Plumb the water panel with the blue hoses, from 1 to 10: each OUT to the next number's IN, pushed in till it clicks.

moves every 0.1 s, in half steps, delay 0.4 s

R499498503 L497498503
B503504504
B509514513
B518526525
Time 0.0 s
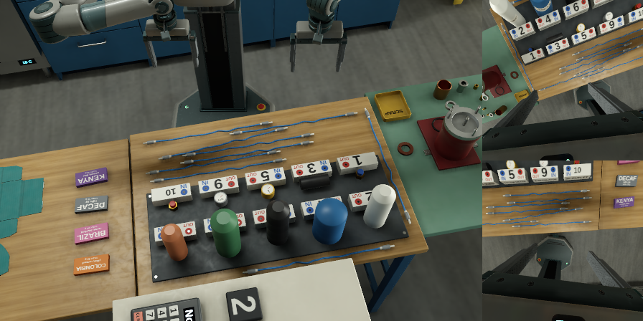C557 R427796537500600500400500504128e344741532 L540785517500600500400500503128e587697585

L511504496 B525537534
B530544541
B530546543
B528543540
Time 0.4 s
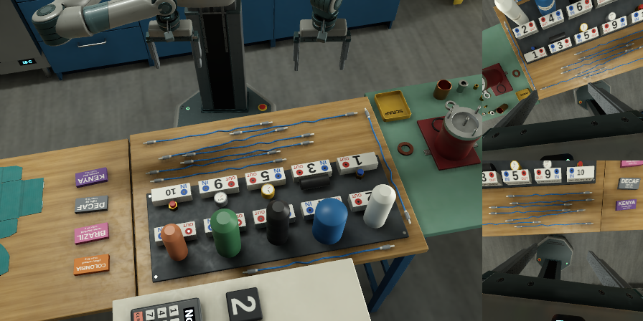C557 R432796535501600500400501501128e348741529 L545784517501600500400501501128e591696585

R490496509 B523535532
B515523522
B506510511
hold
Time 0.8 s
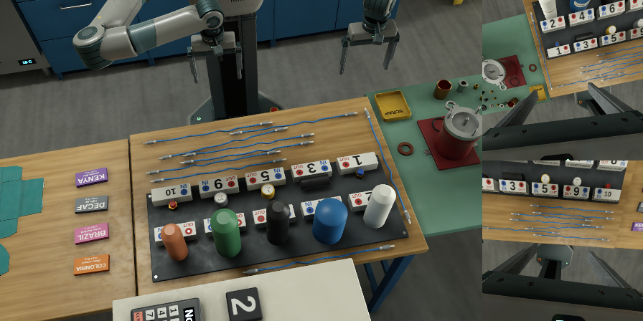C557 R467797519499600501401500489128e380741506 L582786516499600501401500489128e614697590

hold
hold
hold
hold
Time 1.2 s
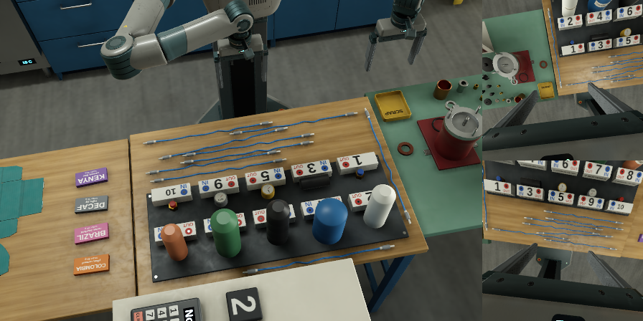C557 R482796516499600500401499483128e400741494 L597785519499600500401499483128e629696595

hold
hold
hold
hold
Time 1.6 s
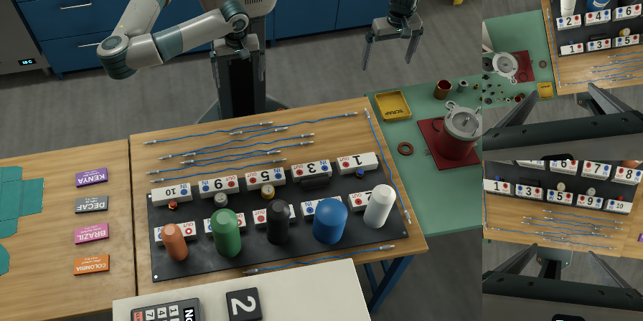C557 R481796516500600500401500483128e400741494 L595785519500600500401500483128e628697595

hold
hold
hold
hold
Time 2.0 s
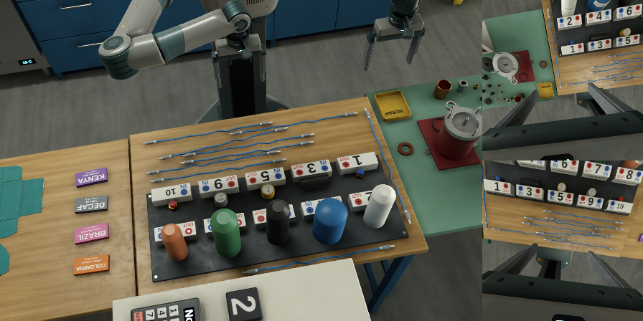C557 R481796516500600500401500483128e400741494 L596785519500600500401500483128e629696595

R489498497507504502460 L515498520503496501460
R478500490514510504460 L534500540506492504460
R467500481525516507460 L557504566509488508460
R459498476533520506460 L572510586511484513460
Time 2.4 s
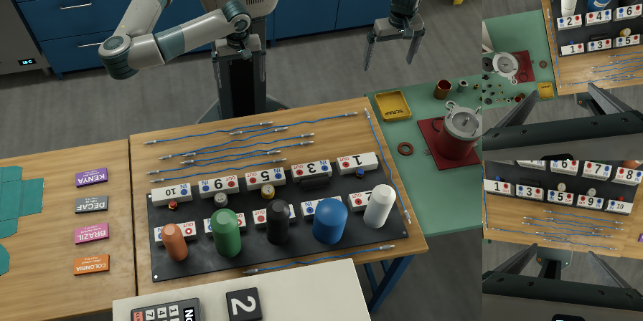C557 R481796516500600500401500483128e400741494 L596785519500600500401500483128e629697595

R455494470539524504460 L577514601512482517460
R452492469543526503475 L571520610511482522480
R454488469544526499500 L559526611512482525500
R458484467542526495500 L548530609511482528500
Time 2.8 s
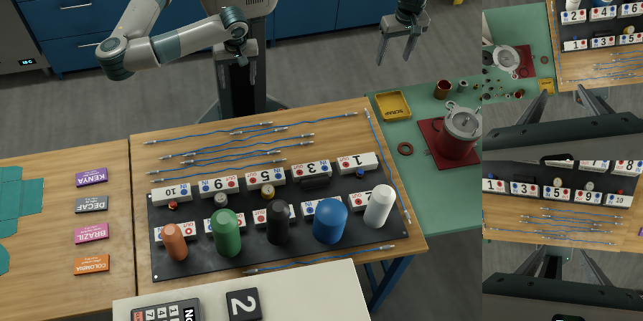C557 R478797514498600509401499489068e398742495 L602785525497600503402498479061e632700600

R465484469537524490500 L533530595509486527500e538670580
R472482473530522490500 L519528578506490525500
R477484476526520490500 L508526565505492523500
R479482475524518488500 L503528560504492524500e501708508
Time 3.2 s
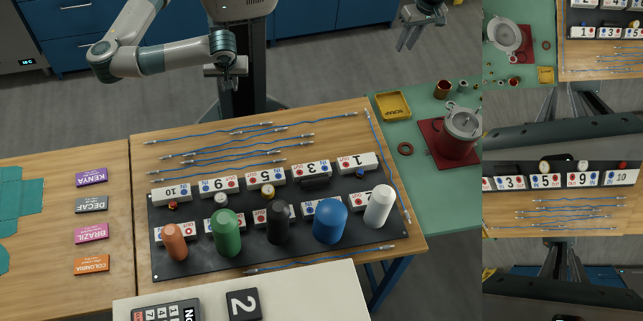C557 R471795509500595532400499502028e389748497 L614789541484598508406487468028e641716618

R478480471524520484500 L498534559504492524500e488676516
R479478467524522482500 L495538563502492527500e481628531
R477472461524526477500 L488540567502492531500e477592552
R479466454523528474500 L480542567502492537500e473576565
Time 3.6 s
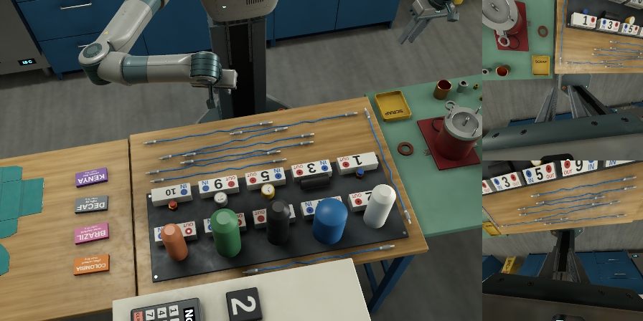C557 R467793504510587548401504515028e382752499 L618793553469595509411474462028e647747629

R479462448522532470500 L470546562500494540500e471562568
R484458442519534467500 L462548552499494542500e473546565
R484456438516536465500 L455546542499496542500e475532560
R485454433512536465500 L448544534499498542500e479520553
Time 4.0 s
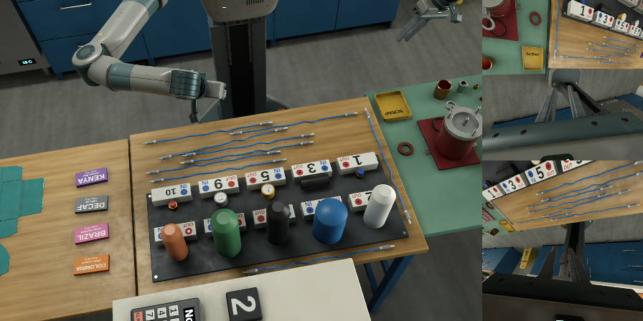C557 R464789498526578557405511528028e376755502 L617799562454589507418461458028e644773633

R486450429507536464500 L443540525498500540500e484508543
R487450426505538465500 L440536517498502539500e490500533
R489446426501540464500 L439532511498504539500e498486520
R490446423499540465500 L437530506499506536500e502488506
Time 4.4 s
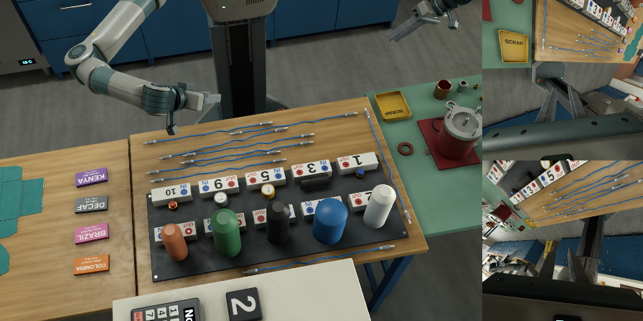C557 R462783489549566557415524547028e368759506 L611807570435575506431443456028e639783644

R489442421495540466500 L435526500499508536500e506490492
R491442421494542468500 L436520496500510534500e510492478
R491440421492542469500 L436516491502512531500e514492464
R491438421492544469500 L436512489503514530500
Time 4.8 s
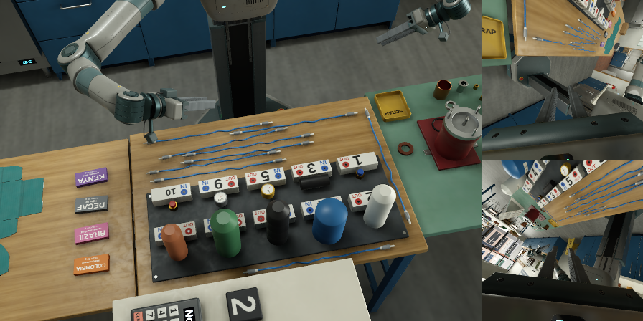C557 R460775477572552546432537563028e362762510 L602813573420559506444429458028e637784651

R491438421491544471500 L437508487505516528500e516500445
R492436423491546471500 L438504484504518526500e513510437
R493434425491546473500 L442500483505520522500
R492436429492546475500 L445498484506522519500e504530427
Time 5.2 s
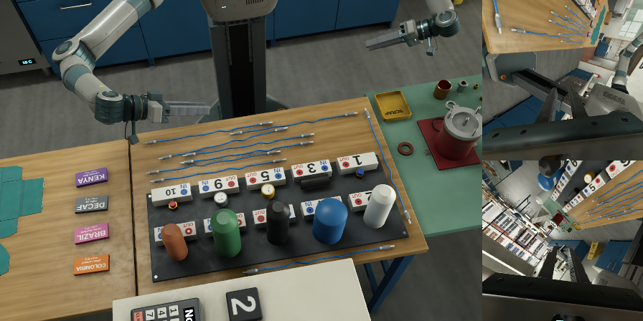C557 R459766464588540526455550574028e356764515 L592817572411543512456420460028e638783649

R491436432493546477500 L446496484507524515500e496548423
R490436436493546477500 L446496484508526512500e485568421
R491438440493546477500 L448494481509528510500
R490440442495548478500 L452492480509530508500
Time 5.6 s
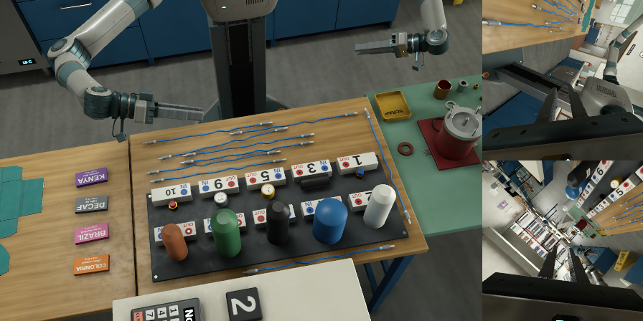C557 R458756452596526502483558580028e351765519 L582818569407530523463415462028e640784639

R490444449498550480500e472474524 L453492479509534503500
R488446456500548479500e472460524 L457492478508534499500e471560396
R489456472499536484500e478464517 L467492483508528498500e479536416
R491472486499522490500
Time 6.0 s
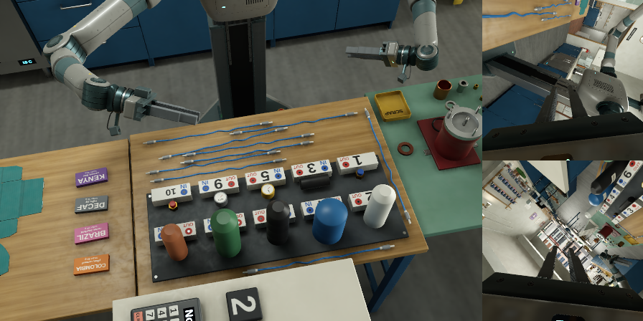C557 R457746441596514476510562578028e347765523 L574818566410522538464414463028e639793628

hold
hold
hold
hold
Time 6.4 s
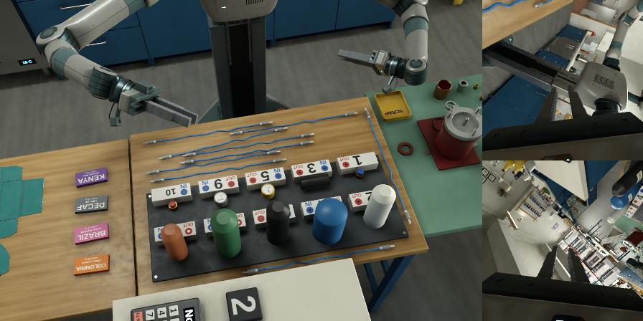C557 R455739434589505454534560573028e342760527 L568816563418519554458416465028e634803613

hold
hold
L499498503
R500496506 L497498505
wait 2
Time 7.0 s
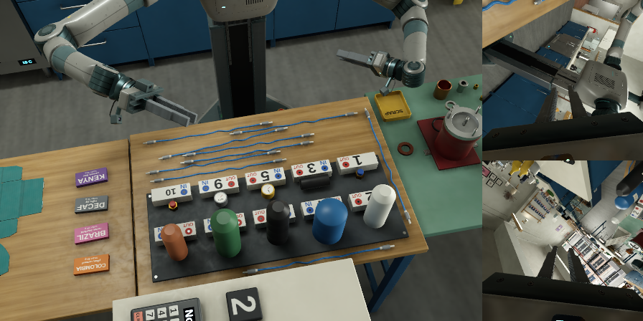C557 R455738433587504452537560571028e341758528 L567816563419519555457416466028e634803610

hold
R499498503
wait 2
R497492497503510495500 L493498498501508497500e496504474
R493486492504520492500 L485496492503514497500e491506452
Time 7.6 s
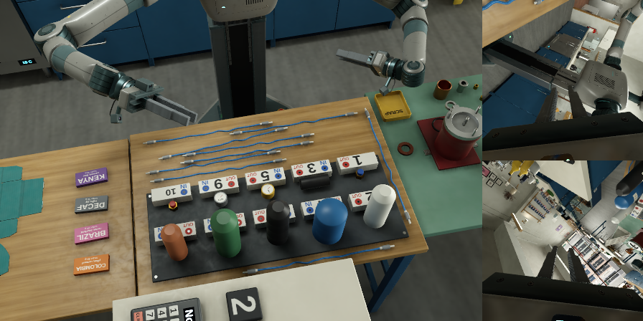C557 R455738434587504452537560571028e341758528 L567816563419519555457416466028e634803610

R490480489505526490500e486436515 L479494488503520495500e488506437
R488482489503524491500e488430514 L482496489503520495500e489504439
R490486495504520492500e493438511 L487496492503516495500e490502451
R494490502502514493500e497450509 L490498495503512495500e493500460
R503492510503510495500 L491498497503510495500e493500466
R503494510503508495500 L491498497501510496500e494498468
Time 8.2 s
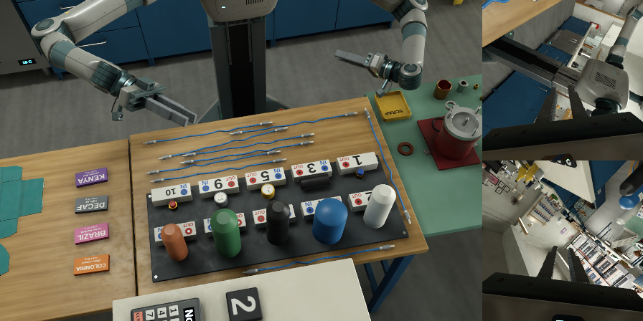C557 R454737432583503445544557569028e340753530 L565816562422519560454417467028e633804605

R497494503504510494500 L492498494501510496500e496494468
R494494500503512495500 L492498494501508496500e498490467
R491494499503512495500 L492498494501508496500e498488469
R492494501504516492500 L489498493501512496500e499480458
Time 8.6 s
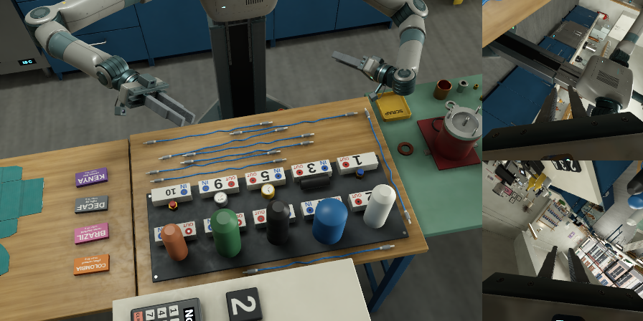C557 R453735431578500437553554565028e338745532 L563816561428520566449419470028e632804599

R487496504507524489500 L483500487501520489500e496466430
R479502507512534486500 L476502478501528485500e492452402
R470508510517540482500 L472504471500534479500e485438383
R464516514519544479500 L471508469498536475500e479428375
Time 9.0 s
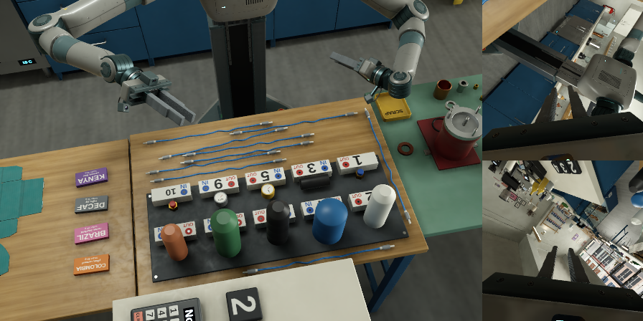C557 R453735431574500433558552563028e339752531 L562816559432522570446421472028e631802594

R461524521520544479500 L473510467495538472500e470426373
R460534527522544478500 L474514464493536473500e460430376
R457542531524542477500 L473518462490536474500e449440380
R455554531527542479500 L473522460487534473500e442444386
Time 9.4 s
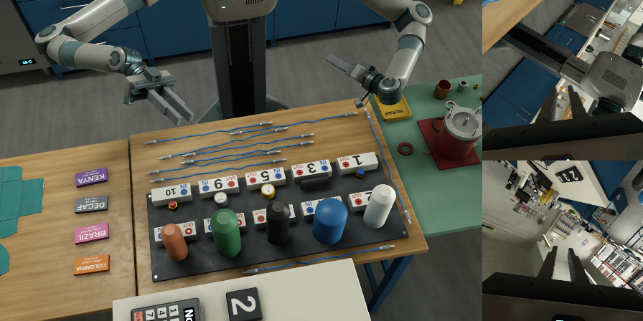C557 R450735432563500422570544557028e341762529 L559816556444525579438425479028e630796581

R455564531527542481500 L469526457485534473500e436450392
R455572531527540481500 L469530455483534474500e430456399
R455578529529540480500 L468532453480532477500e426464406
R454584527529538480500 L466536452479532480500e424466413
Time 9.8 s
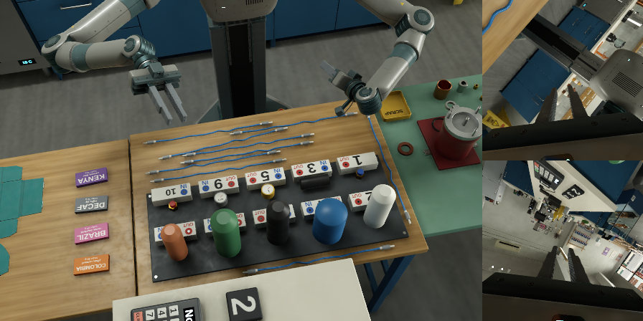C557 R444741435543504410586529543028e343770528 L554818550465534587425434496028e625785562

R454592527532538481500e524526484 L463540451478530484500e418458415
R456596527532538481500e524526484 L461542452478530484500e415450418
R457600524532540481500e527530485 L461544450477530486500e415440418
R459604524532540481500e531536484 L460546448475530489500e408438424
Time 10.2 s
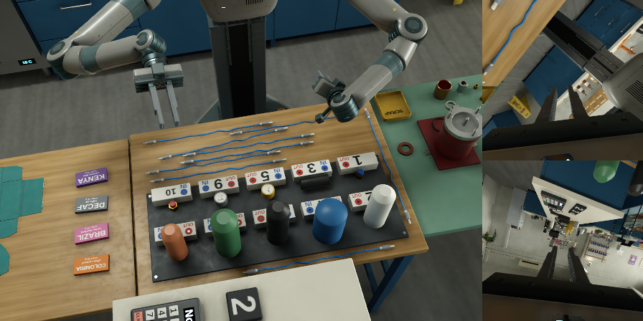C557 R437752440524514404596513526028e346774526 L549823543487545589417446515028e614778546

R461608523532540481500e532540488 L460548448474530492500e407436427
R463612522532538481500 L460550448475528493500e399438434
R467612521530538482500e529536491 L460550448475528495500e404450445
R469616522530540482500e522518489 L459552446473528496500e410474455
